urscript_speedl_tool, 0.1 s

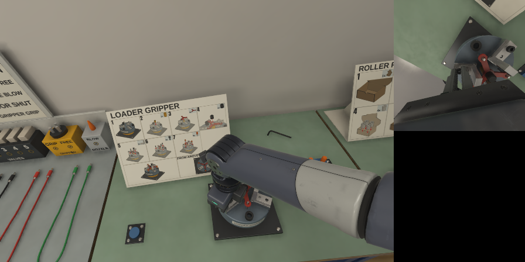R 30 553 238, 0 100 0, 58 0 82, 12. Base. Camera 683, -7 72 69, 100 10 0

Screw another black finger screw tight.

speedl(in_tool([0.000, -0.004, 0.000, 0.00, 0.01, -1.00]), a=5)
rq_move(255)
set_base([0.000, 0.000, 0.00])
